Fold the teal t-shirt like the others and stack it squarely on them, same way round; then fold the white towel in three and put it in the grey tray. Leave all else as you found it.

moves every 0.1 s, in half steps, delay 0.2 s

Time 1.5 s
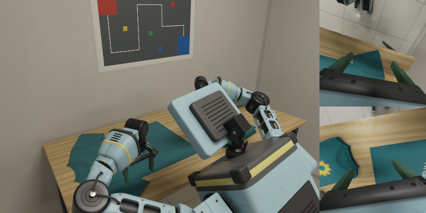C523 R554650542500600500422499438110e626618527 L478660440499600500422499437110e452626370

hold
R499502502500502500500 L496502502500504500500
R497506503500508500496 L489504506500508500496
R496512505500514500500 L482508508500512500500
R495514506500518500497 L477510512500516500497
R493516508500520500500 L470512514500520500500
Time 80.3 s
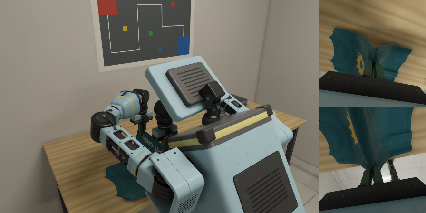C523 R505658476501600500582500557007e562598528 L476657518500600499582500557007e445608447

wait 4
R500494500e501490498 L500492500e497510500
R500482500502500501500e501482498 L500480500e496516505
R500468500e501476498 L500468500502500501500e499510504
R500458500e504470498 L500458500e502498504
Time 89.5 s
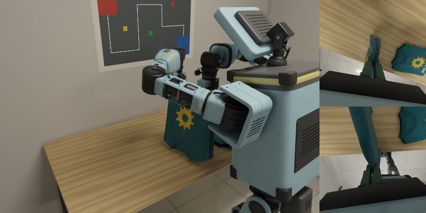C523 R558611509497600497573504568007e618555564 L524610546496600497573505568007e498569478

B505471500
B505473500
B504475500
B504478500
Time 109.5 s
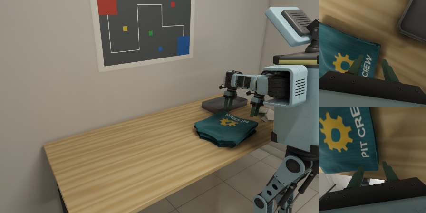C523 R658673605484598485571522566059e729590648 L623672641484598485571522567060e605600578

R509460505508500491500 L500460500508500491500
R511458512507500492500 L497458497507500492500
R517456523507500492500 L495456496507500492500
R525454529507500492500 L492454493507500492500
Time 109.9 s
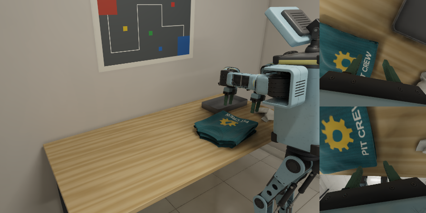C523 R659664606491599492573512568060e727583648 L623663642491599492573512568060e597596575

R531450537507500492500 L488450490505500494500
R537448545507500492500 L488448487505500494500
R542446549505500494500e551456499 L486446485507500492500e464470477
R542448546505500494500 L483448486504500493500e467470477
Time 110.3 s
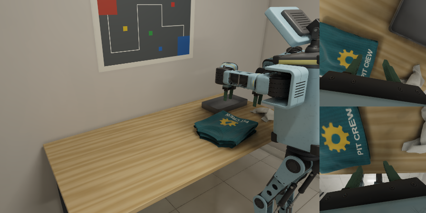C523 R665653613496600497573505568060e735575649 L621652640496600497573505568060e589591571

R525466529504500495500 L489466491
hold
R500500503 L500500500500500500500
hold
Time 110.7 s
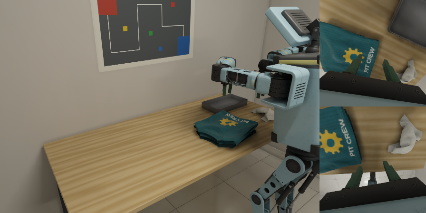C523 R672644621500600500573500568060e742570648 L619644637500600500573500568060e585587568

L500500500
hold
B500498500
B499494501
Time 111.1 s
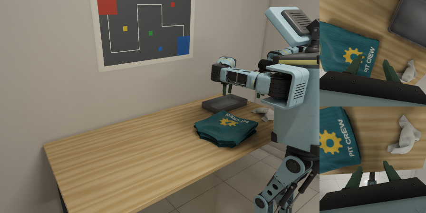C523 R672644621500600500573500568060e742569648 L619644637500600500573500568060e585587568

B499490502
B498485502
B498481503
B497478503
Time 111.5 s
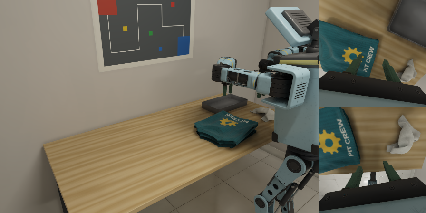C523 R675644623500600500573500568060e745569650 L622644639500600500573500569060e589587569

B497475504
B497472504
B496469505
B496467505
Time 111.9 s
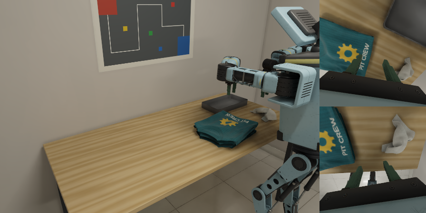C523 R683644627500600500572500569060e754569655 L630644642500600500572500569060e598587572

B496465505
B496464506
B496463506
B496463506
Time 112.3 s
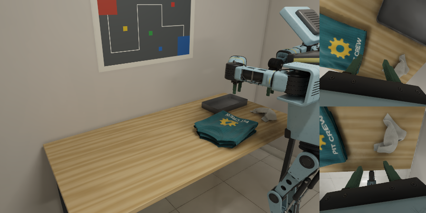C523 R695644633500600500571500570060e766569662 L642644647500600500571500570060e612587577

B495463505
B495464505
B496465505
B496467506
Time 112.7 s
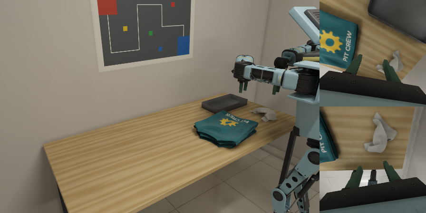C523 R709644640500600500570500571060e779569670 L655644653500600500570500572060e626587582

B496469505
B497471504
B497473504
B497477504
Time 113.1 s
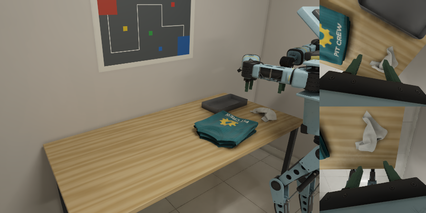C523 R722644646500600500569500573060e790569678 L668644659500600500569500573060e639587587

B498481503
B498484502
B499488502
B499493501
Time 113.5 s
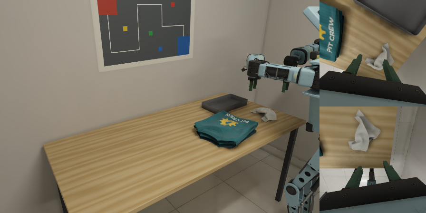C523 R729644650500600500568500573060e797569682 L675644662500600500568500574060e646587590

B500497501
hold
hold
hold
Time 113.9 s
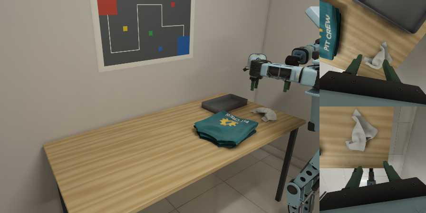C523 R730644651500600500568500574060e798569683 L677644663500600500568500574060e648587591

hold
R494500510500504500500 L493498484500494500500
R484502518500510500496 L483498464500490500500
R475506526500514500500 L472498447500484500500
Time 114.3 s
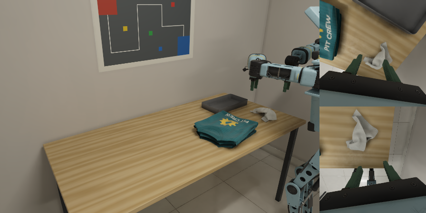C523 R730644652500600500569500573060e798570683 L676644662500600500566500575060e647587590

R470508535500518500496 L468496436500480500500
R466514539500522500500 L466496426498476499500
R465518541500524500497 L463496423498474499500
R463520540500524500500 L462496425498472499500e456492428
